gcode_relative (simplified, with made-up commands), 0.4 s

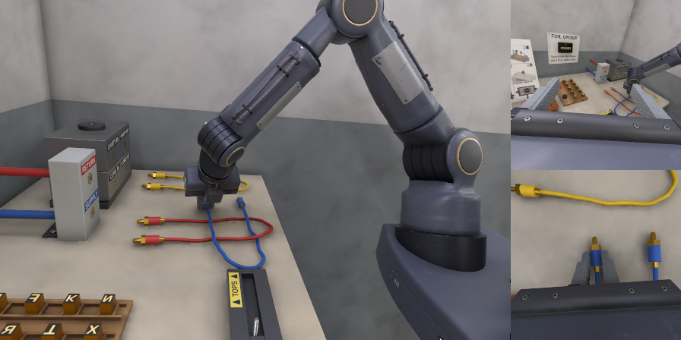R 523 -329 19, 10 -56 -82, -98 -19 1, 16. L 331 202 323, 80 -60 -7, -59 -80 9, 110. Base. Camera 528 353 348, -16 -93 -33, -99 13 10

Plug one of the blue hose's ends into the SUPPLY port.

T1 G91 G1 X16.8 Y10.6 Z38.9 A-0.4 B-0.4 C13.7 S0.3
T2 G91 G1 X-0.3 Y-0.2 Z0.1
